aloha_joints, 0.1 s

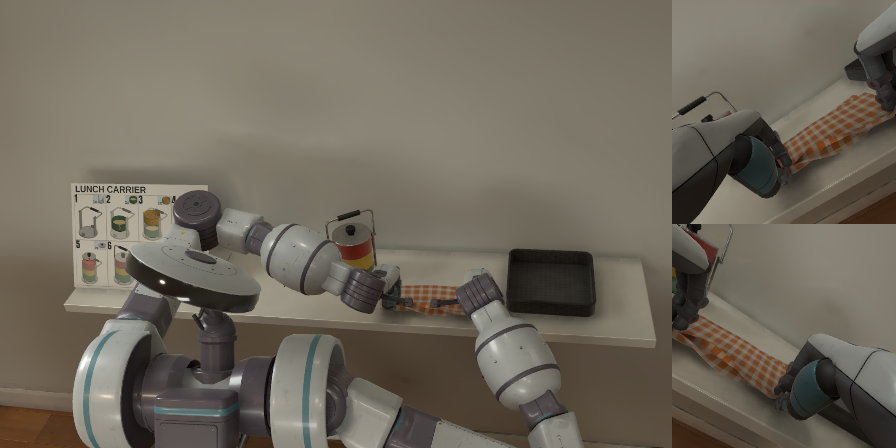R joints 2 66 44 134 53 -65 33, 580 -491 31, 26 -2 -97, 96 -8 26, 0, tips 21 44 154, 30 61 154, 6 58 154. L joints 136 -1 -99 114 47 -97 113, 593 -279 33, 26 -3 -97, -96 7 -26, 0, tips 22 -51 150, 30 -70 153, 6 -70 153. Torso joints 288. Base. Camera -809 -496 1270, 80 19 -57, 15 -98 -12
[2.370, -0.024, -1.734, 1.990, 0.818, -1.689, 1.964, 0.00, 0.022, -0.051, 0.150, 0.030, -0.070, 0.153, 0.006, -0.070, 0.153, 0.037, 1.145, 0.769, 2.344, 0.926, -1.133, 0.580, 0.00, 0.021, 0.044, 0.154, 0.030, 0.061, 0.154, 0.006, 0.058, 0.154, 0.288, 0.000, 0.000, 0.000]

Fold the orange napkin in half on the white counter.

[2.370, -0.025, -1.733, 1.992, 0.819, -1.691, 1.965, 0.00, 0.022, -0.054, 0.149, 0.030, -0.068, 0.153, 0.006, -0.070, 0.153, 0.037, 1.144, 0.770, 2.344, 0.926, -1.133, 0.580, 0.00, 0.022, 0.059, 0.149, 0.029, 0.054, 0.152, 0.006, 0.058, 0.153, 0.288, 0.000, 0.000, 0.000]
